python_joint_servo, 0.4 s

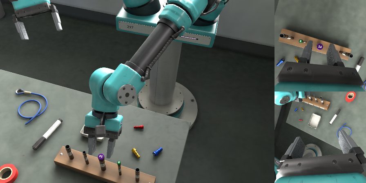R joints 0 20 102 15 30 135, 634 -282 319, 48 42 -77, 51 -85 -14, 94. L joints -15 68 53 128 -36 51, 858 -21 126, 61 6 -79, 10 -100 0, 41. Camera 1173 179 788, -63 -19 -75, -29 96 0
right.servo_j([0.005, 0.354, 1.784, 0.263, 0.518, 2.359])
right.gripper.move(0.094)
left.servo_j([-0.254, 1.189, 0.921, 2.229, -0.635, 0.884])
left.gripper.move(0.041)

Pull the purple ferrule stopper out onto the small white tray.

left.servo_j([-0.242, 1.223, 0.888, 2.231, -0.626, 0.874])
